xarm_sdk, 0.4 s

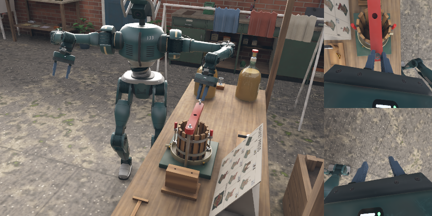R 363 -417 320, 35 -19 -92, 37 -87 32, 60. L 480 362 289, 36 -21 -91, -50 -87 0, 17. Base. Camera 1811 193 913, -89 -2 -46, -5 100 5
right.set_servo_cartesian([363.4, -417.1, 320.4, 161.0, -13.7, 27.5])
right.set_gripper_position(463)
left.set_servo_cartesian([480.2, 361.5, 289.3, 179.9, -24.7, -29.7])
left.set_gripper_position(134)
base.move(0.0, 0.0, 0.0)

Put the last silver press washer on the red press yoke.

right.set_servo_cartesian([363.3, -417.0, 320.6, 160.9, -13.7, 27.5])
left.set_servo_cartesian([480.2, 361.3, 286.5, 180.5, -25.0, -30.0])
left.set_gripper_position(0)
base.move(0.2, -0.1, 0.0)
